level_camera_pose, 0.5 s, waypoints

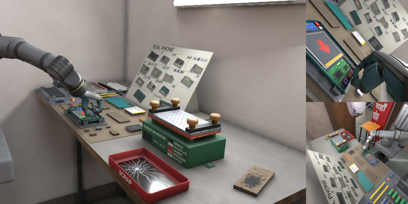R -195 324 942, 4 100 3, 79 -5 61, 0, tips 14 34 90, 16 41 91, 6 38 53. Base. Camera 353, 1 26 96, 100 -4 0
R451581485504600503579495561000t500500500i500500500m500500500 B500500500

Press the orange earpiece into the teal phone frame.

R451583487500600500579500561000t502503498i501497498m500501498
